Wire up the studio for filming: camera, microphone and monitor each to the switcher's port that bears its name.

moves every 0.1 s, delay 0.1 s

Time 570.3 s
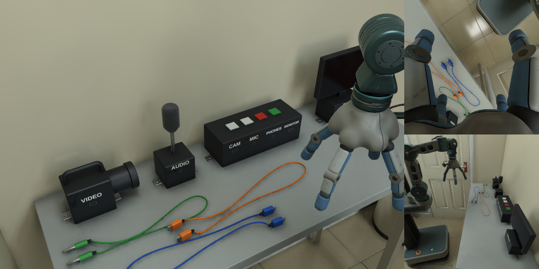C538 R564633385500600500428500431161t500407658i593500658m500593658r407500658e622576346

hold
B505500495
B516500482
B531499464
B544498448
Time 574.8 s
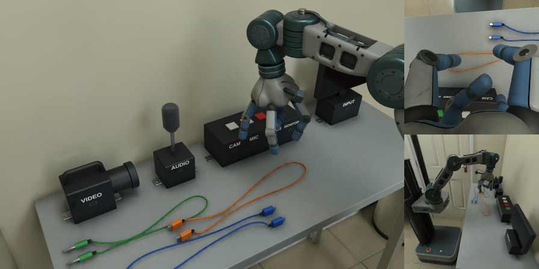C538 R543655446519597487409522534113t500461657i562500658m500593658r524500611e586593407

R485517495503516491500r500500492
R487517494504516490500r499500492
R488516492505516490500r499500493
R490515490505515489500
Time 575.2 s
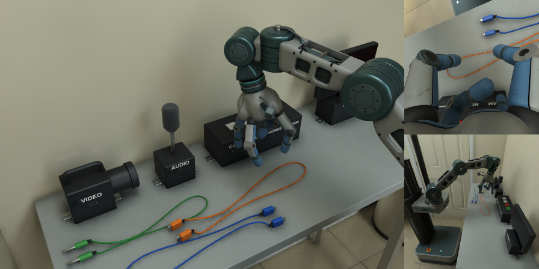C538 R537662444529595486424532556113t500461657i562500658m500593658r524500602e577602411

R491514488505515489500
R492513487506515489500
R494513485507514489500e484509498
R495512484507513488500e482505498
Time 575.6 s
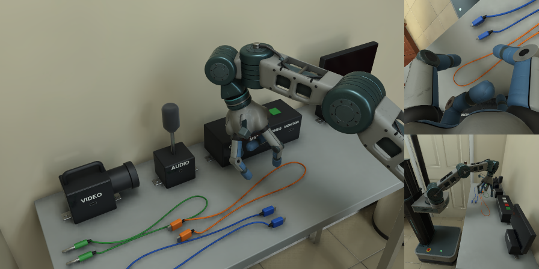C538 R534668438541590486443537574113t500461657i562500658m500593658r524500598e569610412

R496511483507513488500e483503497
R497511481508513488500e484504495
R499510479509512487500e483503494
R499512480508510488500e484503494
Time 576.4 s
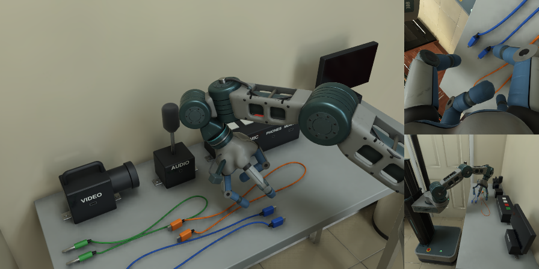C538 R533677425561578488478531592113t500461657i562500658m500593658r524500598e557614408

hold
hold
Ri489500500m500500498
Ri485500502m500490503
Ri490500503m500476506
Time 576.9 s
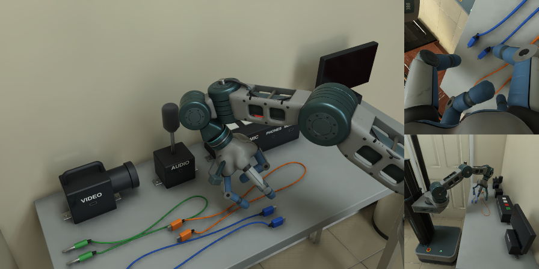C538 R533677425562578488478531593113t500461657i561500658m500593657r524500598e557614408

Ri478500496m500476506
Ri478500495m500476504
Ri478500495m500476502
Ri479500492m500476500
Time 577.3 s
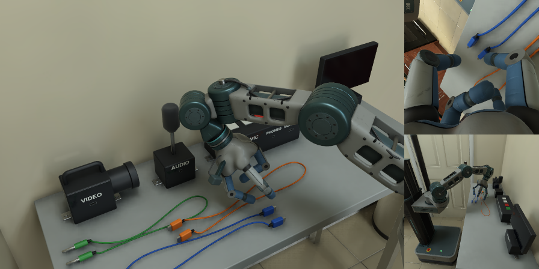C538 R533677425562578488478531593089t500461657i538500657m500569663r524500598e557614408

Ri480500491m500476499
Ri480500490m500476497
Ri482500490m500477495
Ri484500491m500477494
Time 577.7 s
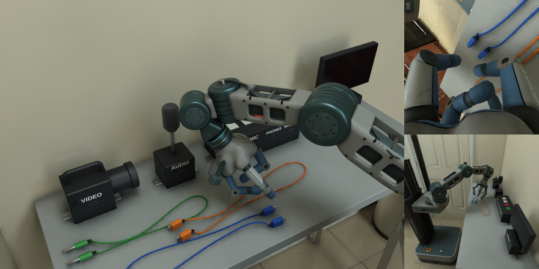C538 R533677425562578488478531593061t500461657i514500648m500541663r524500598e557614408

Ri486500491m500478492
Ri487500491m500480492
R500504500i487500491m500482492
R500512500i488500492m500484493
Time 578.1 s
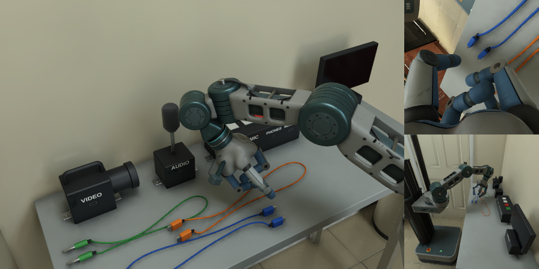C538 R533677425562578488478531593035t500461657i497500637m500515655r524500598e557614408

R500518500i490500492m500487494
R500520500
R500520500
R500520500499500500500
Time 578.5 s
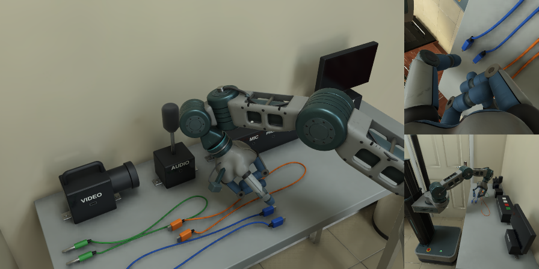C538 R533684425562578488478531593020t500461657i486500630m500500649r523500597e556618409

R500521500i497500498
R499522500
R500520499
R500515500
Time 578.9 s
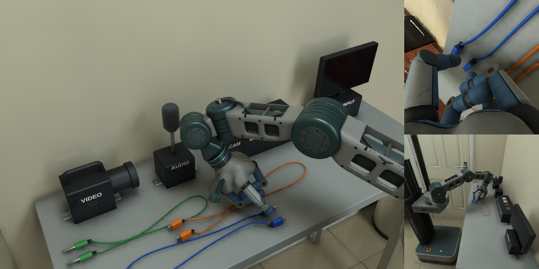C538 R533692425562578487479532592019t500461657i485500629m500499648r523500597e555625410

R500509500
R500504500
hold
Rm500497498
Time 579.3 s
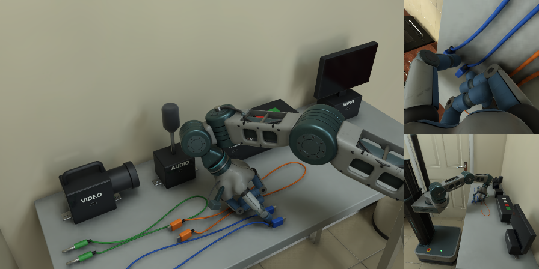C538 R533697425562578487479532592019t500461657i485500629m500499648r523500597e555628411

hold
Rt500511500m500496497
Rt500515503
Rt500519500
Rt500523496
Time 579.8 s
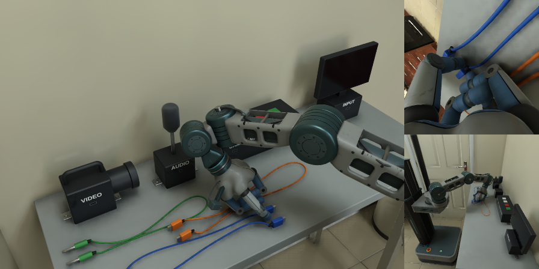C538 R533697425562578488478532592008t500471659i485500629m500498648r523500597e555628411

Rt500527491
Rt500529488m500492494
Rt500532483m500486489
Rm500482486
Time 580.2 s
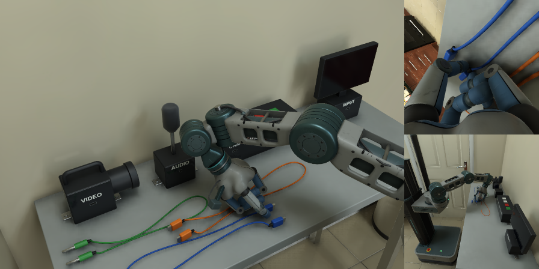C538 R533696425562577487478533592004t500480660i485500630m500502650r523500597e555627411

Rm500482486
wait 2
R501492502501498502500
R503480504501495504500m500483485
R506474505502491508500
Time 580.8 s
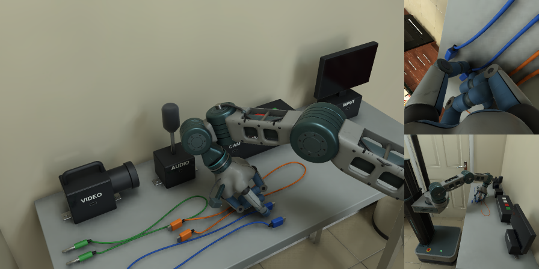C538 R533694425561578488476532592003t500481660i485500630m500503650r523500597e555627411

R507477505502489512500
R508481506501490515500
R509483507500491516500
R510485508500492517500
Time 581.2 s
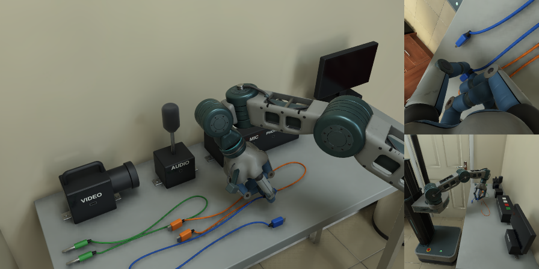C538 R535685428547588498458524588003t500483659i485500630m500505649r523500597e566621408

R510487509499492517500
R512488510497492517500
R513488512497492517500
R517486516497490515500
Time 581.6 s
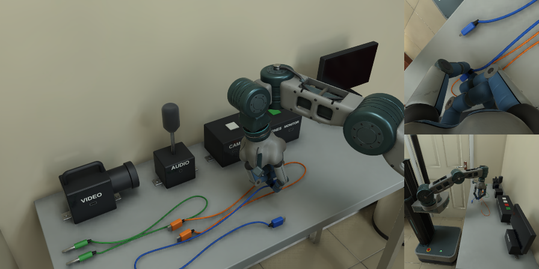C538 R539681431526596501445514582003t500483659i485500630m500505649r523500597e580619406

R520486520497487511500e531493501
R522487524497484506500e526493502
R524489525498482502500e520495504
R524491527500481500500e516497506
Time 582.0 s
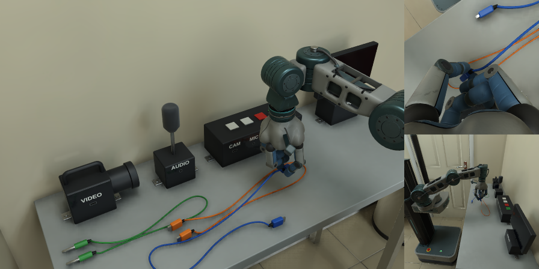C538 R547674440510600500426507567003t500483659i485500630m500505649r523500597e593617407

R525494528500481500500
R526496529501481501500
R526498530502481502500
R524502530504482504500
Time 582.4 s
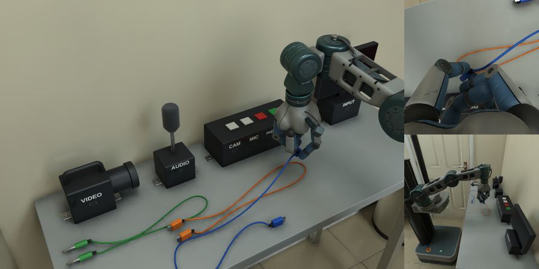C538 R556672451508600503412506548003t500483659i485500630m500505649r523500597e599616411

R522504528506484507500
R519506523508488510500
R515505518510491513500
R511505514509494516500
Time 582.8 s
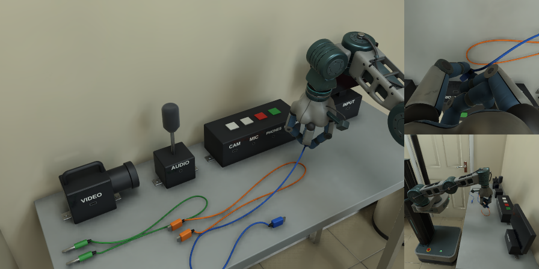C538 R566674464495599513403492525003t500483659i485500630m500505649r523500597e608624415

R509505511507496518500
R508505510506497519500e532516455
R506506509505497519500e530505451
R508503508506498520500e527503464
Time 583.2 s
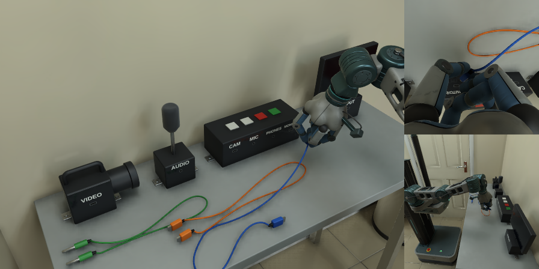C538 R569675468470593520407467517003t500483659i485500630m500505649r523500597e620636408

R506509510504498520500
R505507509502497520500
R504505506501497520500
R504506506500497520500
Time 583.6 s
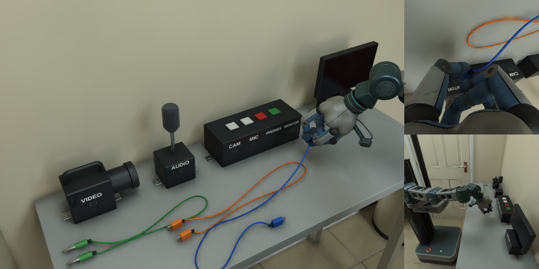C538 R570678472445580523420441511003t500483659i485500630m500505649r523500597e630638399

R503508507500496520500
R503508507499495520500
R502509507498494519500
R501510508497493518500
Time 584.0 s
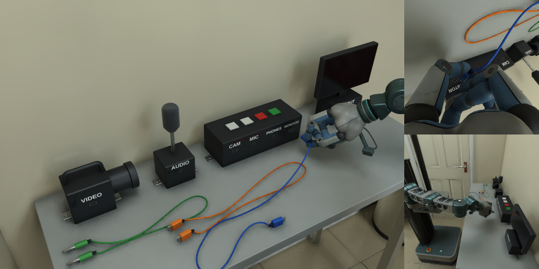C538 R571680474423562519439421507003t500483659i485500630m500505649r523500597e639643402

R500511508497492516500
R500510507498493512500e508497529
R499507505499494508500e503494523
R499503502499496504500
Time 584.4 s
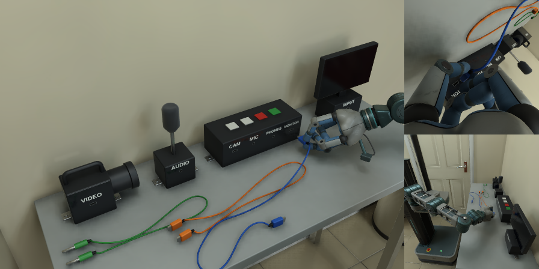C538 R571684477411545508455411504003t500483659i485500630m500505649r523500597e644646413

hold
R500500500500500500500
hold
hold
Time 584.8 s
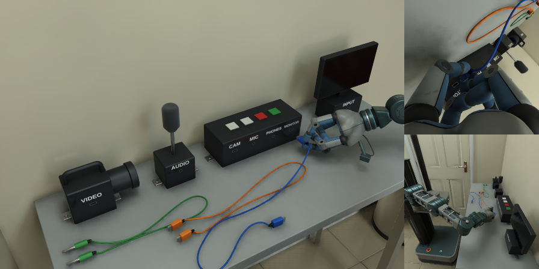C538 R571684477410543506457410504003t500483659i485500630m500505649r523500597e644645417

R497501511501501501500e498497508
R494502520502501501500e495495516
R492502521
R493501515
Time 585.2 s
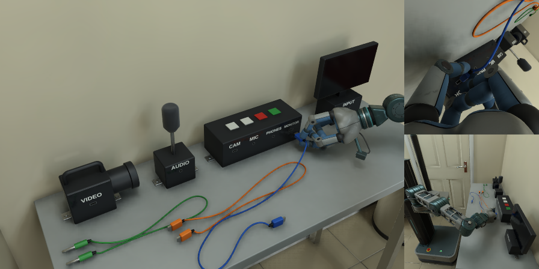C538 R569685483410542507458409503003t500483659i485500630m500505649r523500597e643644420

R495500511
R497500508
R498500508
R498499508501501501500
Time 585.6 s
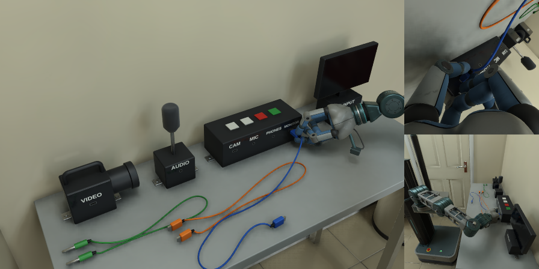C538 R567685487410542507458409503003t500483659i485500630m500504649r523500597e640644425

hold
hold
hold
R498500505
hold
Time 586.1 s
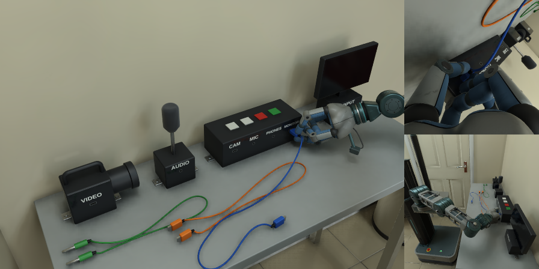C538 R567685488409542507459409502003t500483659i485500630m500504649r523500597e640645426

R498500506
R499499506
R498499506
R496499505
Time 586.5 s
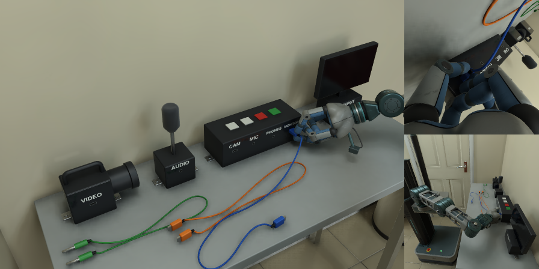C538 R567685488409542507459409502003t500483659i485500630m500504649r523500597e640645427

R497499506
R498499508
hold
hold
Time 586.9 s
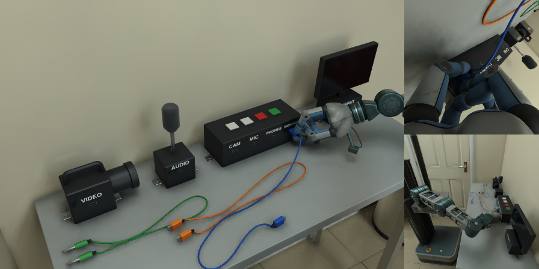C538 R566685488409542507458409503003t500482659i485500630m500504649r523500597e639645428

R499500504
R499500500e502495496
R500500499e502493495
R500500498
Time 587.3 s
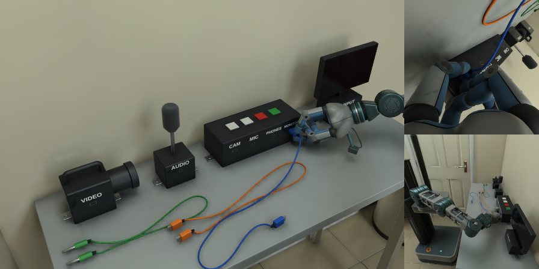C538 R566685488409541508459409503003t500483659i485500630m500504649r523500597e639644427

hold
R500499499
R500498500
R499496502
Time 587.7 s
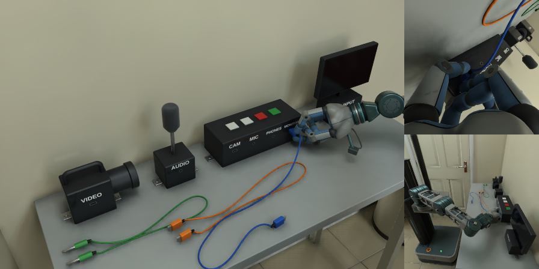C538 R566685488409541508459409502003t500483659i485500630m500505649r523500597e640643426

hold
R499497501500500500500
hold
hold
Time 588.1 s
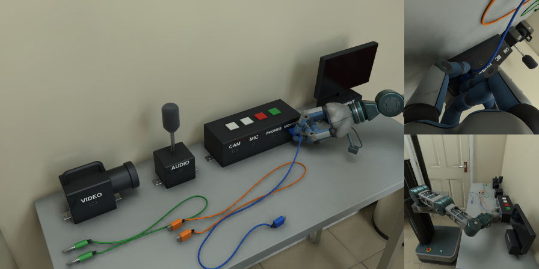C538 R566685488410542508458409503003t500483659i485500630m500504649r523500597e639642427

Rt500510493m500492499
Rt500487496m500491499
hold
Rt500487495m500491498
Rt500486495m500491498
